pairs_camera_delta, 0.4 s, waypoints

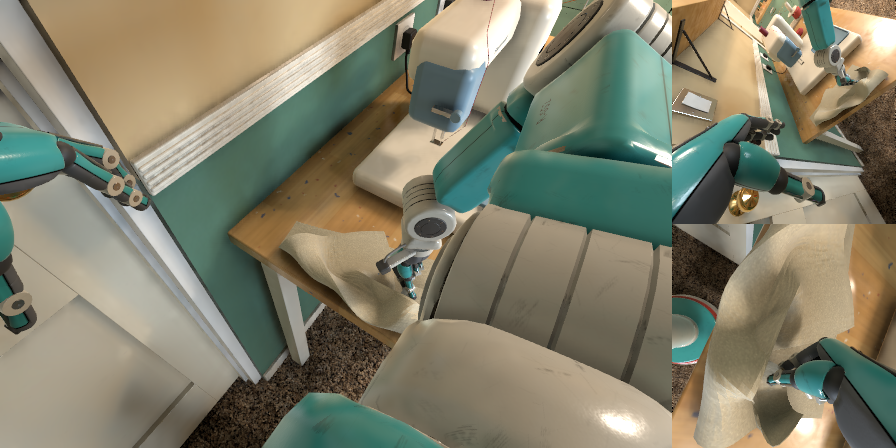R 111 103 517, 28 92 27, -36 -16 92, 0, tips 10 28 83, 11 35 83, 4 30 45, -6 26 39, -14 26 35. L -131 13 179, 0 61 80, -34 75 -57, 63, tips 10 8 81, 14 -69 82, 3 -70 83, -8 -70 80, -19 -69 68. Head -55 52. Camera 1253, 0 -61 -79

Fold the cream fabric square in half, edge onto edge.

R: position x=+0 y=+0 z=+0 thumb thumb_x=+2 thumb_y=+21 thumb_z=-9 index index_x=+3 index_y=-15 index_z=-7 middle middle_x=+0 middle_y=+0 middle_z=-2 ring ring_x=-1 ring_y=+1 ring_z=-2 little little_x=+0 little_y=+1 little_z=-1 | L: position x=+43 y=+36 z=+69 rotation rx=+8.5 ry=+2.4 rz=-2.0 | head pan=-0.1 tilt=-0.1
